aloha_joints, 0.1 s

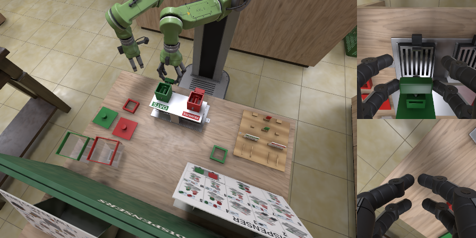R joints 12 -14 52 60 42 -122 -15, 474 -281 913, 0 1 -100, 71 71 1, 3, tips 18 -10 147, 18 10 147, -18 15 147, -18 -15 147. L joints -37 4 40 55 28 -109 -20, 500 -83 928, 20 -1 -98, 3 100 0, 60, tips 18 38 147, 18 -38 147, -18 -28 147, -18 28 147. Torso joints 842. Base. Camera 954 142 1575, -37 -17 -91, -34 94 -4
[-0.647, 0.071, 0.695, 0.959, 0.493, -1.896, -0.353, 0.47, 0.018, 0.038, 0.147, 0.018, -0.038, 0.147, -0.018, -0.028, 0.147, -0.018, 0.028, 0.147, 0.212, -0.240, 0.909, 1.052, 0.740, -2.127, -0.265, 0.03, 0.018, -0.010, 0.147, 0.018, 0.010, 0.147, -0.018, 0.015, 0.147, -0.018, -0.015, 0.147, 0.842, 0.000, 0.000, 0.000]

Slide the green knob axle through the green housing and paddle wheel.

[-0.639, 0.089, 0.685, 0.946, 0.488, -1.886, -0.364, 0.47, 0.018, 0.038, 0.147, 0.018, -0.037, 0.147, -0.018, -0.012, 0.142, -0.018, 0.012, 0.142, 0.212, -0.239, 0.908, 1.051, 0.740, -2.127, -0.265, 0.03, 0.018, -0.010, 0.147, 0.018, 0.010, 0.147, -0.018, 0.015, 0.146, -0.018, -0.015, 0.146, 0.842, 0.000, 0.000, 0.000]
